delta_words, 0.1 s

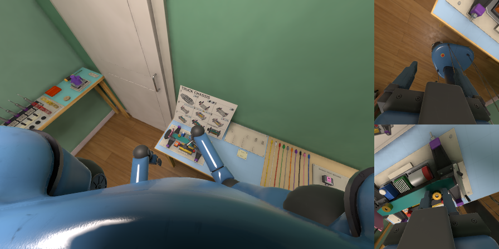R 58 839 305, 0 100 0, 74 0 -67, 30. L -224 823 185, 0 100 0, 99 0 -11, 94. Base. Camera 1727, 0 87 50, 100 0 0

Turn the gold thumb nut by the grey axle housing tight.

R up 6 L right 0 B500500500
